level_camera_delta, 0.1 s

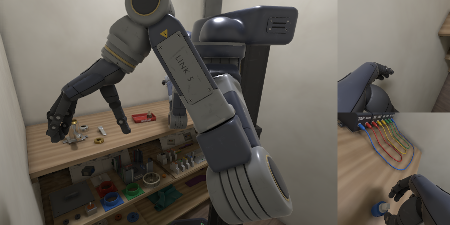R 93 395 1229, 0 100 0, 74 0 67, 31, tips 15 24 124, 24 69 125, 6 70 125, -10 40 66, -21 39 60. L -141 154 332, 0 100 0, 99 0 13, 96, tips 15 12 123, 21 -106 124, 4 -106 125, -13 -107 122, -28 -104 102. Base. Camera 480, 0 33 94, 100 -1 0

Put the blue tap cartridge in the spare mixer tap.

R501515501500500500493t500504500i500495500m500496500r500500500l500500500 L500500500 B500500500
